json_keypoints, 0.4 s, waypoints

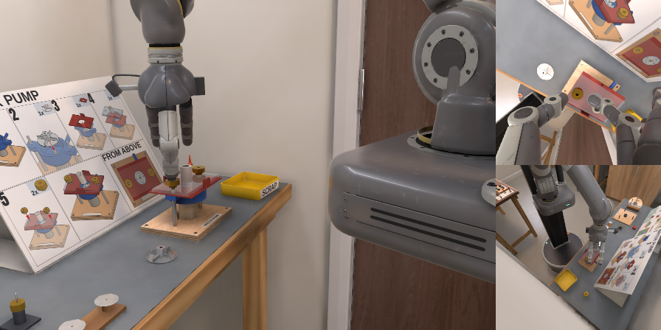R 548 92 955, 0 0 -100, 79 -61 0, 35, tips 0 -30 176, 30 125 157, 0 28 178, -30 125 157. Base. Camera -166 600 1192, 69 -67 -27, -70 -71 -1
{"arm": {"points": [548.2, 91.7, 1074.7, 526.1, 108.8, 954.7, 570.0, 75.1, 954.6], "thumb": [0.0, -30.4, 176.2], "index": [30.3, 124.7, 156.6], "middle": [0.0, 28.3, 178.1], "ring": [-30.3, 124.9, 156.9]}, "base": [0.0, 0.0, 0.000]}

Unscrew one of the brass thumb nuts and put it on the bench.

{"arm": {"points": [547.3, 92.1, 1052.0, 527.0, 107.7, 931.8, 568.5, 75.9, 932.1], "thumb": [0.0, -29.1, 176.2], "index": [30.3, 124.9, 156.6], "middle": [0.0, 26.2, 177.7], "ring": [-30.3, 124.4, 156.7]}, "base": [0.1, 0.0, 0.000]}
